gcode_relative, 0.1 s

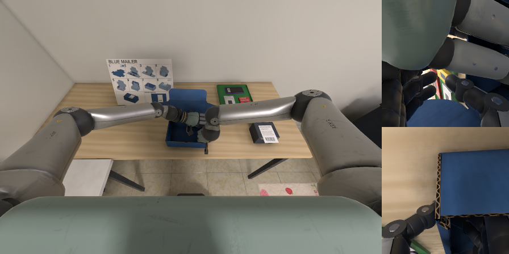R 498 -88 34, 41 -2 -91, 3 100 -1, 4, tips 0 -10 142, 23 12 145, 0 11 145, -23 10 145. L 542 -102 99, 2 -88 -47, 17 47 -87, 10, tips 0 9 140, 23 -19 146, 0 -19 147, -23 -19 147. Base. Head 0 56. Camera 125 0 698, 56 0 -83, 0 -100 0

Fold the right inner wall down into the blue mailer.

T1 G91 G1 X0.0 Y0.0 Z0.0 A0.0 B0.0 C0.0 S0.4
T1 M100 (thumb) 0.0 -2.3 1.5
T1 M100 (index) 0.0 1.0 0.5
T2 G91 G1 X0.0 Y0.0 Z0.0 A0.0 B0.0 C0.0 S32.3
T2 M100 (thumb) 0.0 2.6 0.5
